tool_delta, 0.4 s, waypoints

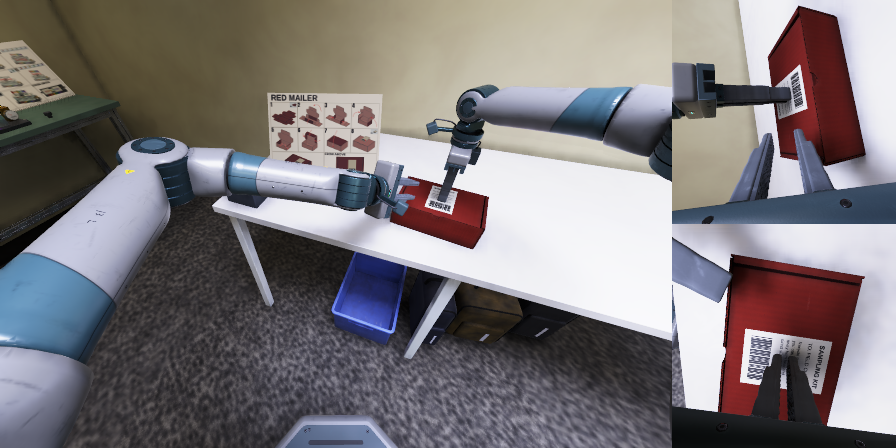R 320 446 579, 0 100 0, 46 0 89, 8. L 208 402 550, 69 43 59, -21 89 -40, 29. Base. Head 0 44. Camera 541, 0 70 72, 100 0 0

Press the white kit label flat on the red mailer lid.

R501474487501500500501 L444477475477500492516 B500500500
